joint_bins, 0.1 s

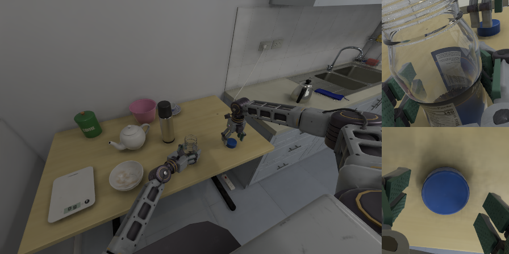R joints 66 67 -85 78 -96 72 -159, 579 -521 883, 0 0 -100, -15 -99 0, 92. L joints 18 -5 -43 75 -123 23 -51, 582 -259 908, 48 -84 -24, -87 -49 0, 76. Torso joints 436. Camera 104 -39 1530, 69 -31 -66, -41 -91 0

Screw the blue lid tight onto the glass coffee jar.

127 127 128 127 128 126 128 209 128 128 128 128 128 128 128 132 128
